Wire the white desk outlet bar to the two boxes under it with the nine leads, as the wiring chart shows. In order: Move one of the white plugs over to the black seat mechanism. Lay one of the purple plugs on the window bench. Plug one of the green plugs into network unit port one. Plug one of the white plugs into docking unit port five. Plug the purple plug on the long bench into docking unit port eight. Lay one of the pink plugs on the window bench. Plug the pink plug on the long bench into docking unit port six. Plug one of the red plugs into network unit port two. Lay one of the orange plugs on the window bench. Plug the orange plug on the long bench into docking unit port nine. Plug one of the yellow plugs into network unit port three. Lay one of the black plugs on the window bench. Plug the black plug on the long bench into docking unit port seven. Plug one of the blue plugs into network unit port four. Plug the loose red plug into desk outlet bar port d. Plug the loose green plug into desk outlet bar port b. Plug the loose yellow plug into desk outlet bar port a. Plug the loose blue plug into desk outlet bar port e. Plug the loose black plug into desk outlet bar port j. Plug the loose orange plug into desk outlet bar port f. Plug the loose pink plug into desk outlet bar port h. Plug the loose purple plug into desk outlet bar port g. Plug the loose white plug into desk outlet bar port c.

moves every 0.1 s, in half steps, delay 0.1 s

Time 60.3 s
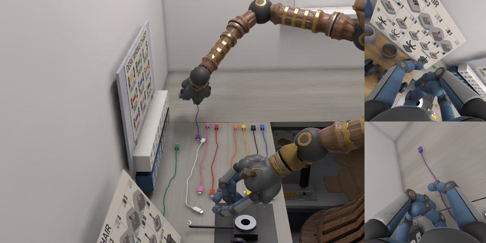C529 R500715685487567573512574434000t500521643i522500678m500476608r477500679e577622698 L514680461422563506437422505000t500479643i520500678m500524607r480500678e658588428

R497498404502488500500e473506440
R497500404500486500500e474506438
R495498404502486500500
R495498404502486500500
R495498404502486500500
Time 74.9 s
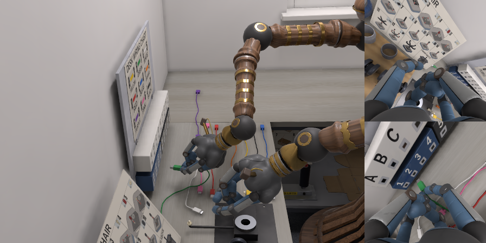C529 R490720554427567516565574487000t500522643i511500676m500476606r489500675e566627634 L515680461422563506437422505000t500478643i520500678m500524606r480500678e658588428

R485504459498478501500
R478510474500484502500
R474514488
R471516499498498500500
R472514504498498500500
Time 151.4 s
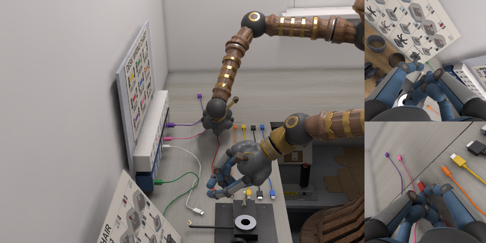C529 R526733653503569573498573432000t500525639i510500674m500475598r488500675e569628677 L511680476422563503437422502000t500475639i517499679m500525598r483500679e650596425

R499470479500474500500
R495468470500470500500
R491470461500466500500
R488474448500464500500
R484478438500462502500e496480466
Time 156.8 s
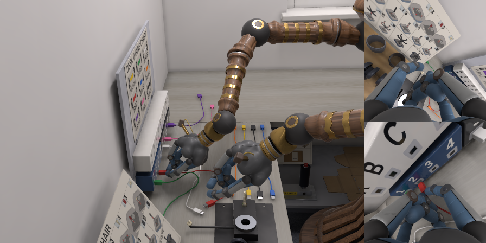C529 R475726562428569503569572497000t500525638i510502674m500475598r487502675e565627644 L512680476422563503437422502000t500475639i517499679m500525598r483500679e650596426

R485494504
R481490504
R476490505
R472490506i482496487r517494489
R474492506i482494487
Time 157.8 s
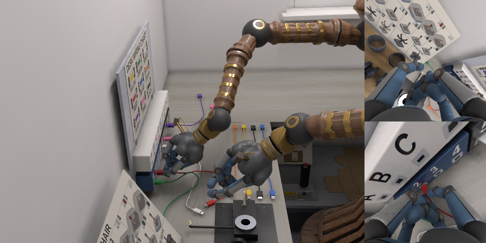C529 R472724562428570502570572497000t500525638i510509673m500475597r487509674e565628644 L512680476422563503437422502000t500475639i517499679m500525598r483500679e649596426

R505508503e500504492
R509508504
R507504504
hold
Ri481501487r517498489
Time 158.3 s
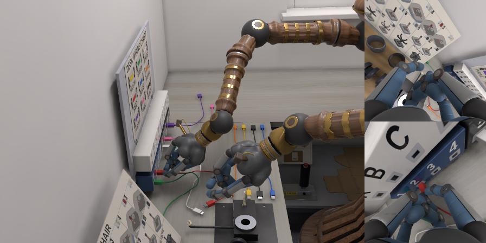C529 R473726563428569502569573497000t500525638i509501674m500475597r487501675e565627644 L511680476422563503437422502000t500475638i517499679m500525598r483500679e650596426

hold
Ri503500499r496499499
Ri511500501r489500500
Ri511500501
R502498500i512500502r489500500
Ri504499503r498499502
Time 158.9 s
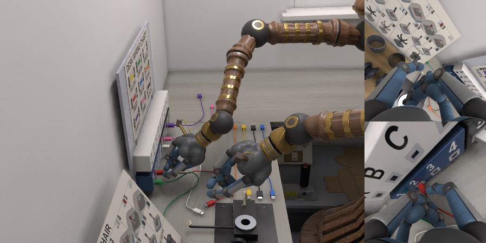C529 R473726563427569503569573497000t500525638i518501674m500475598r478501675e565627644 L511680476422563503437422502000t500475638i517499679m500525598r483500679e650596426

Ri498499503r505499502
Ri494499501r510499500
Ri497500502r507499501
Ri499500502r502500503
Rr501500503
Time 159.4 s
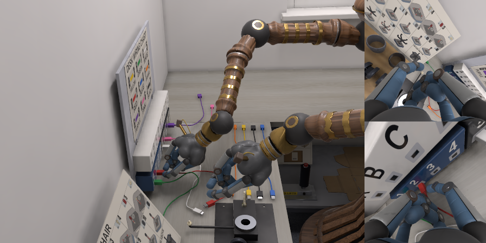C529 R473726563427569503569573497000t500525638i517500678m500474597r483500677e565627644 L512680476422563503437422502000t500475638i517499679m500525598r483500679e650596426

Rr502499502
Rr502499502
Rr502499501
Rr502499499
R503494503r502499497
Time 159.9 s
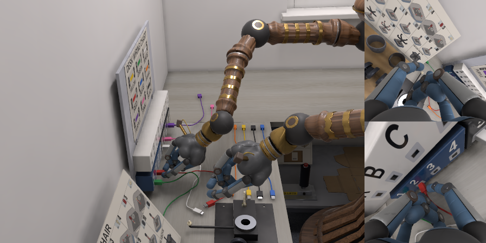C529 R473726563427569503569573497000t500525638i518500679m500475597r483500681e565627644 L512680476422563503437422502000t500475638i517499679m500525598r483500679e650596426

R514480501r497499498
R527462500r495499499
R549450502500502500500r497500499
R571450505500506500500r501501500e506454508
R581458522500516500500r503501500e507454504
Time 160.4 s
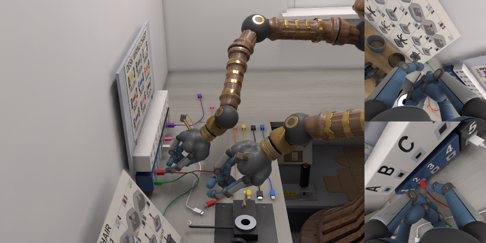C529 R481718563427569503568573496000t500525638i518500679m500474597r480499678e566619647 L511680476422563503437422502000t500475638i517499679m500525598r483500679e650596426

R583470539500524498500
R571484554500532498500
R557494563500538498500
R547498567500540498500e500498498
R545500569500540498500e500500498
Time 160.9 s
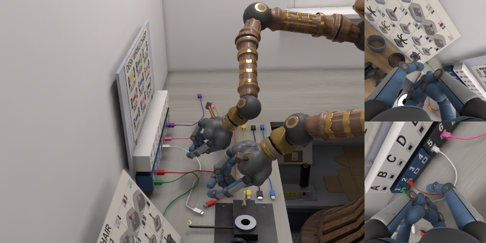C529 R501713578432569524565572475000t500525638i518500679m500475597r482500679e567613651 L511680476422563503437422502000t500475638i517499679m500525598r483500679e650596426

R545502569502542499500e500504502
R545502569503542497500e498510501
R543500570500540498500e498508508
R543502570500540498500e499508514
R543502570500542498500e499510514
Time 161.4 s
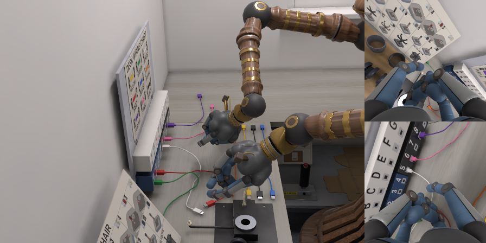C529 R512713595444570544554571455000t500525638i518500679m500474596r482500679e567613655 L512680476422563503437422502000t500475639i517499679m500526597r483500679e650596426

R543500570500542498500
R543500570500540498500
R545502571500540498500
R544502572500540498500e501510529
R542502572500540498500e503508532
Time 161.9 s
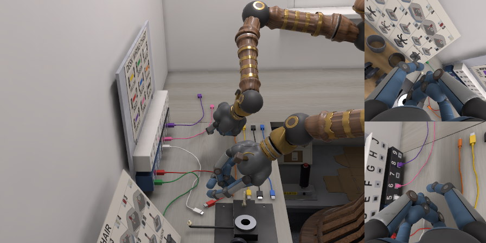C529 R524714614464571561535570438000t500525638i518500679m500475597r482500679e568615663 L512680476422563503437422502000t500475638i517499679m500525598r483500679e650596426

R542502572500542498500e504510536
R543502570500542498500e504508534
R542502572500540498500e509484531
R542502572498540500500e511476530
R542508572498540500500e511494540
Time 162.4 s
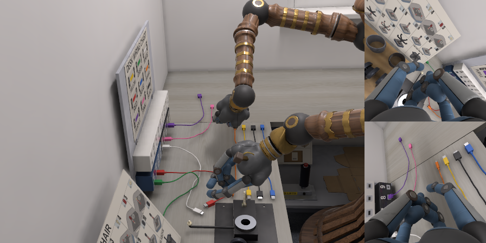C529 R536714634489571569511570429000t500525638i518500679m500474596r482500679e570612674 L511680476422563503437422502000t500475639i517499679m500526597r483500679e650596426

R539516569500538498500e508514543
R531540557500530498500e502532533
R523558541500522500500e497546522
R514554520500512500500e494540507
R505538505
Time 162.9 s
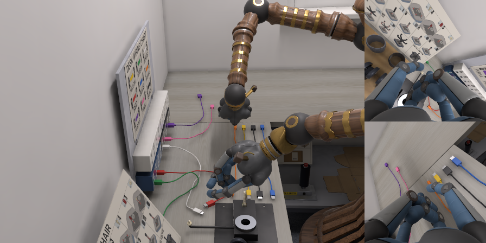C529 R545724648508572569491570429000t500525638i518500679m500475597r482500679e571619682 L511680476422563503437422502000t500475638i517499679m500525598r483500679e650596426

R502518500
hold
hold
hold
hold
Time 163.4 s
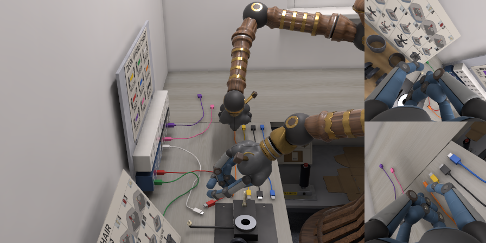C529 R545728648509572569491570429000t500525638i518500679m500475597r482500679e571621682 L512680476422563503437422502000t500475638i517499679m500525597r483500679e650596426

hold
hold
R504504509496500501500
R504510519489500502500
R505516532483500502500
R507522539479498501500
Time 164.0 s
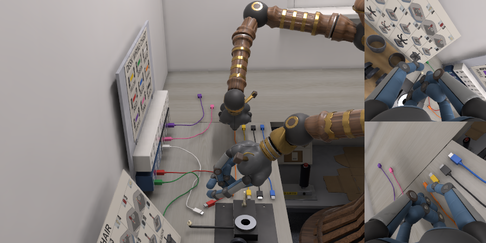C529 R545729651508575565490566425000t500526638i518500679m500475597r482500679e573620689 L511680476422563503437422502000t500475638i517499679m500525597r483500679e650596426

R507528532483498502500
R504528519489500502500
R502522507e502510509
R501516502498500500500
hold
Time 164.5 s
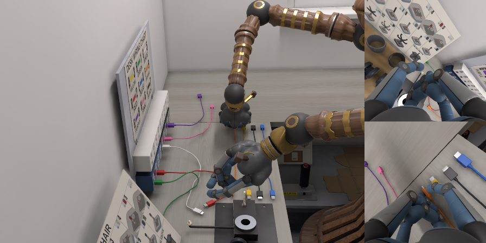C529 R546736656507582557491558419000t500525638i515499678m500475597r482500679e576623697 L512680476422563503437422502000t500475638i517499679m500525598r483500679e650596425

Ri505503503
Ri507505504r500502501
Ri508505504r499504502
Ri489503497r512503497
Ri478502486r522502486
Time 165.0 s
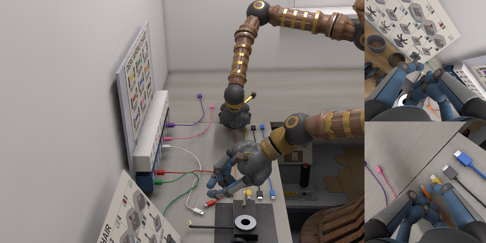C529 R546736656507582557491557419000t500525638i515500679m500474596r485499679e576623697 L512680476422563503437422502000t500475638i517499679m500526597r483500679e650596425

Rr519502487
R503504503i484503488r515502489
Ri485503490
Ri486503491
Rr514502491
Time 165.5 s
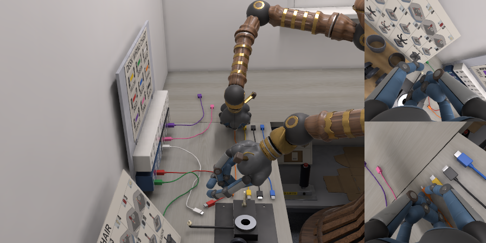C529 R546737656507582557491557419000t500525638i512500676m500475597r488500676e576623697 L512680476422563503437422502000t500475638i517499679m500525597r483500679e650596425

hold
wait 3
R502482507
R502464517
R503454540500498500500i489501493
R505454563e533454543
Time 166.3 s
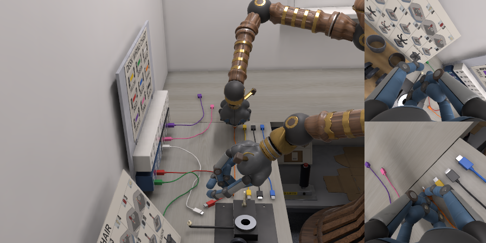C529 R546731660507582557491557419000t500526638i509503675m500475597r490502675e579618701 L511680476422563503437422502000t500475638i517499679m500525598r483500679e650596425

R504460585500498500500r511499493e543454554
R504472600500496500500e549464561
R505488606500496500500e550476564
R505502606500496500500e550492564
R505508604500496500500e556520573
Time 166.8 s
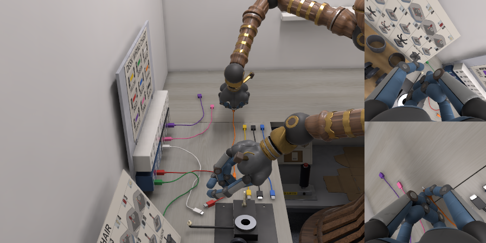C529 R547725687505582557494557418000t500526638i509503675m500475597r490501675e593609718 L512680476422563503437422502000t500475638i517499679m500526597r483500679e650596425

R506510602e555526569
R504518592501496502500e543518550
R504524575e529514532
R505534547e511518515
R503538521
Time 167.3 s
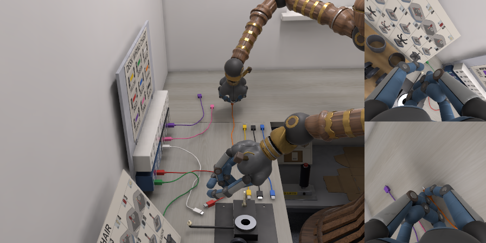C529 R548731709503582557496557418000t500525638i509502675m500475597r490501675e604614731 L512680476422563503437422502000t500475638i517499679m500525597r483500679e650596425

R501530506
R502520500
hold
hold
R502502500
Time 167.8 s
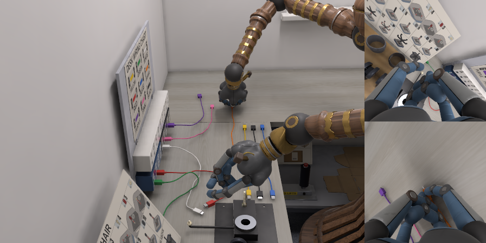C529 R548736709503582557496558418000t500525638i509501675m500475597r490500675e604617731 L512680476422563503437422502000t500475638i517499679m500526597r483500679e650596425

hold
Ri510500501r491500501
Ri511500501r489500501
Ri511500501r489500501
Ri509500502r491500502
Ri502499503r499500503
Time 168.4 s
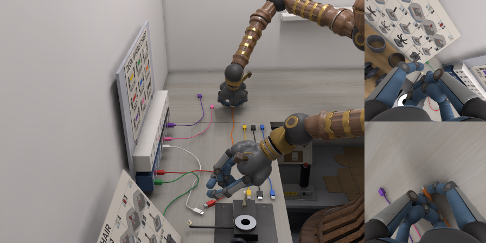C529 R548736709503582557496557418000t500526638i521501676m500474596r478500676e604617731 L511680476422563503437422502000t500475638i517499679m500526597r483500679e650596425

Ri498499503r503500503
Ri496499502
Rm500501514
hold
Rr501500500
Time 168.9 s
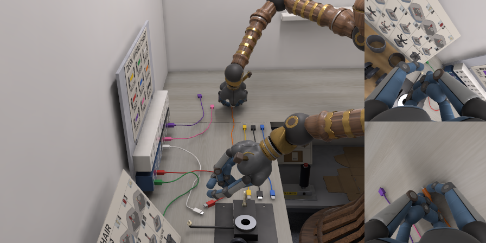C529 R548736709503582557496557418000t500526638i517500678m500475596r482500679e603617731 L512680476422563503437422502000t500475638i517499679m500525597r483500679e650596425

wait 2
R501484502500498500500 L506500516500496500500
R501464504500496500500 L510504535500490500500
R500434508500490500500 L515508565500480500500
R499412512502484499500e540462522 L518512589498472500500
R498412516504478499500e545466525 L521512600499468498500
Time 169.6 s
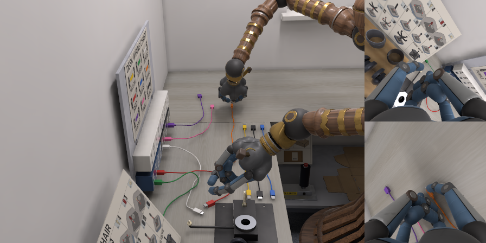C529 R547725710499582558501558418000t500526638i517500678m500474596r483500679e609610734 L514682486423563495437423495000t500475638i517499679m500526597r483500679e638603424

R498426524506472501500e550480531 L521514600499468498500
R498442526506470501500e548488530 L520514595500470498500e345538545
R498462524506472501500e542488523 L519512591500470498500e344542557
R497472522506472501500e539498524 L518512587499472498500
R497474522506470501500e544510529 L518512587498472500500
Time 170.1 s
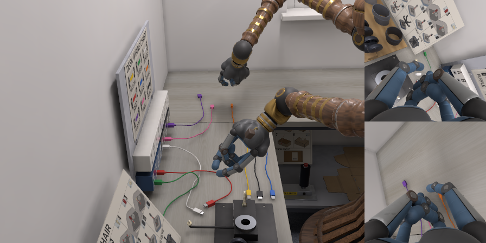C529 R546709716484579560521562424000t500526638i517500678m500475596r483500679e623605741 L519686510428565474440424477000t500475638i517499679m500525597r483500679e600612437

R499476522505470503500e547500526 L520512587498472500500
R499476522505472503500e548498524 L519512589499472498500
R499474522505470503500e556514530 L518514589500470498500
R499474522503468503500e563510530 L517516591500468498500
R498472526505468505500 L520516595499468496500e399516642
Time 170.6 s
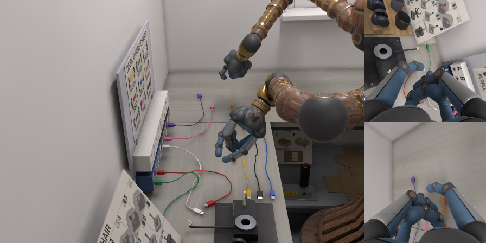C529 R544702722466575556540566436000t500526638i517500678m500475596r483500679e638606749 L524690533438565457447424462000t500475638i517499679m500526597r483500679e566621466

R496472524505468505500e569498523 L520514595499468498500e415474656
R498472526505466505500e579522530 L520514597500468500500e435456659
R497470528502464507500e585512525 L519514601502468499500e452462653
R495468528502464507500e583496516 L520514604503466497500e465472652
R495466528504464507500e580488509 L520516604503466497500e477468653
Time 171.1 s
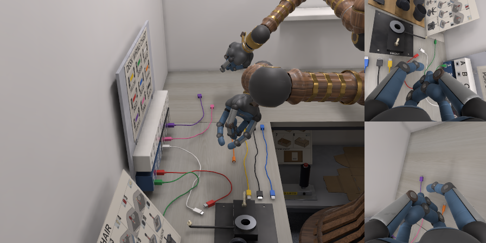C529 R541694730445571543556570456000t500526638i517500678m500475596r483500679e660605755 L530695563457566439462425446000t500475638i517499679m500526597r483500679e550613508

R495468528504462507500 L521518602502466499500e493462657
R495468528502462507500 L521516602502464499500e505462649
R495468530500462508500 L520516604504466499500e514470643
R495468530500462508500e571508503 L518518603504466499500e514498627
R495468530500462508500e560506500 L518528597504468499500e512530612
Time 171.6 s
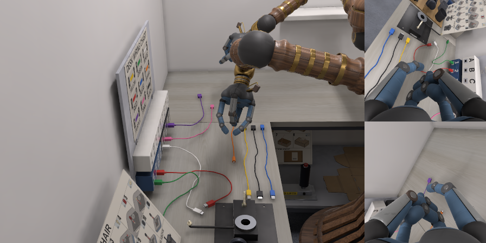C529 R539686737429567523564575480000t500525637i517500678m500475596r483500679e681601755 L536700592480567428482426436000t500475638i517499679m500525597r483500679e551605549

R493470527500464508500e543488492 L516546588504470499500e514540604
R493474521501472506500e525482492 L513564565502478500500e511550583
R497480514501482504500e512488495 L509578537502488500500e503564554
R499488506499490504500e502496499 L505584514e497564530
Re498500501 L502580500502498500500e498558516
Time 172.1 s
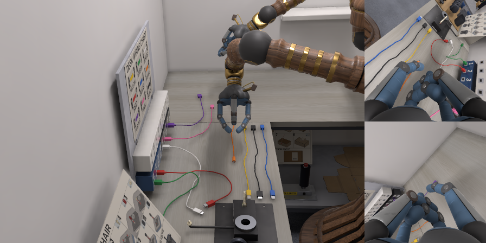C529 R537680742423563507563577494000t500526638i517500678m500475596r483500679e688597753 L540716607493567426493426433000t500475638i517499679m500526597r483500679e553619568

L502562499e499546514
R503498497500500500500 L503542497502502500500
L501520496
hold
hold
